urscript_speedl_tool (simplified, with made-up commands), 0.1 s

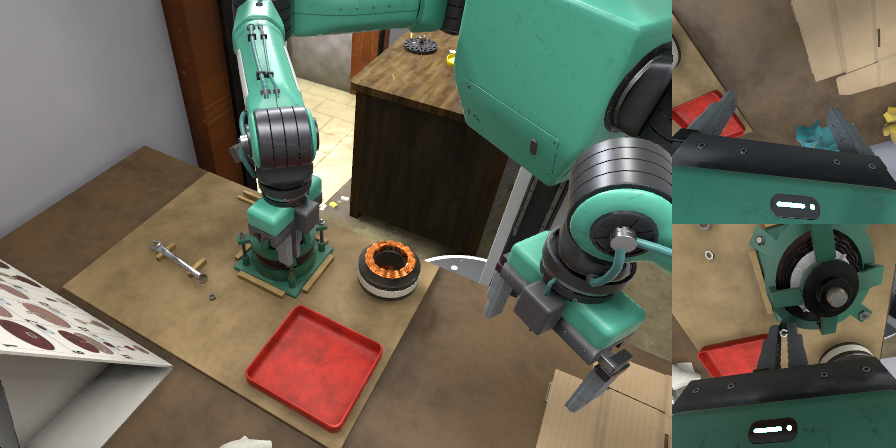R -60 529 484, -1 100 1, 54 0 84, 9. L 216 431 263, 0 100 0, 46 0 -89, 110. Base. Camera 1446, 1 69 72, 100 -2 0

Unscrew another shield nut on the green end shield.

right: speedl(in_tool([0.000, 0.000, 0.000, 0.01, -0.02, -2.20]), a=5)
right: rq_move(240)
left: speedl(in_tool([0.000, 0.000, 0.000, 0.00, 0.00, 0.00]), a=5)
left: rq_move(0)
set_base([0.000, 0.000, 0.00])
